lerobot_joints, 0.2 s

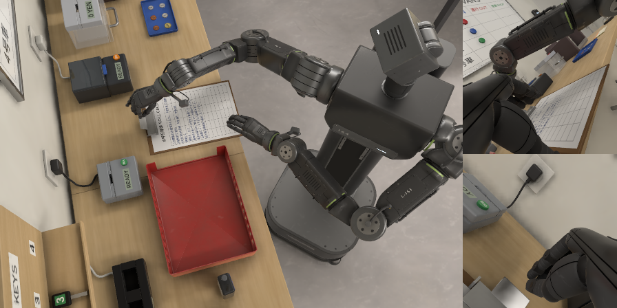R joints -43 45 61 112 43 -54 23, 326 -651 75, 27 -21 -94, 73 -59 34, 0, tips 13 31 105, 17 42 105, 4 43 106, -10 42 102, -24 76 92. L joints 63 -14 -99 98 -155 26 -139, 198 -349 57, -7 -57 -82, 10 82 -57, 81, tips 13 10 103, 18 -89 104, 3 -90 105, -11 -90 102, -24 -88 86. Torso joints 728. Camera 801 -79 1313, -37 -19 -91, -49 87 2
{"right_j1.pos": -43.1, "right_j2.pos": 44.5, "right_j3.pos": 61.5, "right_j4.pos": 111.9, "right_j5.pos": 42.6, "right_j6.pos": -54.1, "right_j7.pos": 22.9, "right_grip.pos": 0, "right_thumb_x.pos": 12.6, "right_thumb_y.pos": 31.2, "right_thumb_z.pos": 104.6, "right_index_x.pos": 17.4, "right_index_y.pos": 42.2, "right_index_z.pos": 105.5, "right_middle_x.pos": 3.7, "right_middle_y.pos": 42.6, "right_middle_z.pos": 105.6, "right_ring_x.pos": -10.2, "right_ring_y.pos": 42.5, "right_ring_z.pos": 102.5, "right_little_x.pos": -23.6, "right_little_y.pos": 75.7, "right_little_z.pos": 91.5, "left_j1.pos": 62.6, "left_j2.pos": -14.1, "left_j3.pos": -98.9, "left_j4.pos": 98.0, "left_j5.pos": -155.1, "left_j6.pos": 26.0, "left_j7.pos": -138.7, "left_grip.pos": 100, "left_thumb_x.pos": 12.7, "left_thumb_y.pos": 10.4, "left_thumb_z.pos": 103.3, "left_index_x.pos": 17.7, "left_index_y.pos": -89.0, "left_index_z.pos": 104.3, "left_middle_x.pos": 3.3, "left_middle_y.pos": -89.5, "left_middle_z.pos": 105.2, "left_ring_x.pos": -10.5, "left_ring_y.pos": -90.1, "left_ring_z.pos": 102.1, "left_little_x.pos": -23.7, "left_little_y.pos": -87.9, "left_little_z.pos": 85.7, "t1.pos": 728.2}

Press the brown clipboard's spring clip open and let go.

{"right_j1.pos": -42.8, "right_j2.pos": 44.4, "right_j3.pos": 60.7, "right_j4.pos": 111.3, "right_j5.pos": 42.1, "right_j6.pos": -53.2, "right_j7.pos": 22.8, "right_grip.pos": 0, "right_thumb_x.pos": 12.6, "right_thumb_y.pos": 36.2, "right_thumb_z.pos": 104.6, "right_index_x.pos": 17.4, "right_index_y.pos": 41.9, "right_index_z.pos": 105.8, "right_middle_x.pos": 3.7, "right_middle_y.pos": 42.7, "right_middle_z.pos": 105.5, "right_ring_x.pos": -10.2, "right_ring_y.pos": 42.6, "right_ring_z.pos": 102.4, "right_little_x.pos": -23.5, "right_little_y.pos": 75.8, "right_little_z.pos": 91.5, "left_j1.pos": 55.1, "left_j2.pos": -14.5, "left_j3.pos": -99.3, "left_j4.pos": 92.5, "left_j5.pos": -154.7, "left_j6.pos": 23.1, "left_j7.pos": -147.1, "left_grip.pos": 100, "left_thumb_x.pos": 12.7, "left_thumb_y.pos": 10.3, "left_thumb_z.pos": 103.3, "left_index_x.pos": 17.7, "left_index_y.pos": -89.0, "left_index_z.pos": 104.3, "left_middle_x.pos": 3.3, "left_middle_y.pos": -89.5, "left_middle_z.pos": 105.2, "left_ring_x.pos": -10.5, "left_ring_y.pos": -90.1, "left_ring_z.pos": 102.1, "left_little_x.pos": -23.7, "left_little_y.pos": -87.9, "left_little_z.pos": 85.7, "t1.pos": 728.3}
